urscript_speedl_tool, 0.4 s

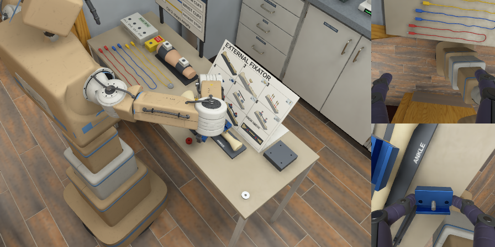R 74 1126 739, 0 100 1, -45 0 -89, 50, tips 0 -33 146, 0 33 147. L -433 888 1212, 0 100 0, 73 0 -69, 126, tips 0 75 146, 0 -74 147. Base. Camera 1215, 0 82 57, 100 0 0

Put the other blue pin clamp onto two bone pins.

speedl(in_tool([-0.039, -0.060, -0.049, 0.00, 0.01, -1.43]), a=5) # right
rq_move(185) # right
set_thumb([0.000, 0.000, 0.000]) # right
set_index([0.000, 0.000, 0.000]) # right
speedl(in_tool([0.000, -0.001, 0.000, 0.00, 0.00, 0.00]), a=5) # left
rq_move(0) # left
set_thumb([0.000, 0.000, 0.000]) # left
set_index([0.000, 0.000, 0.000]) # left
set_base([0.000, 0.000, 0.000])
